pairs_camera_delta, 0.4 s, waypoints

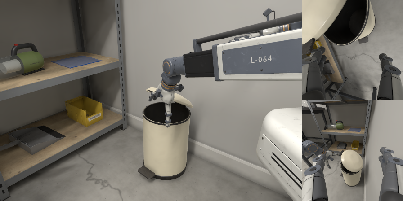R 333 -245 839, -86 6 51, 45 -40 80, 126, tips 0 -75 146, 12 74 147, -12 74 147. L 37 43 917, -18 66 73, 42 72 -55, 126, tips 0 75 146, 12 -73 147, -12 -74 147. Camera 851, 0 -91 -41

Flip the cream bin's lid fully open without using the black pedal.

R: position x=+0 y=+0 z=+0 | L: position x=+38 y=-91 z=+5 rotation rx=-0.5 ry=+2.0 rz=+0.7 thumb thumb_x=+0 thumb_y=+0 thumb_z=+0 index index_x=+0 index_y=-3 index_z=-1
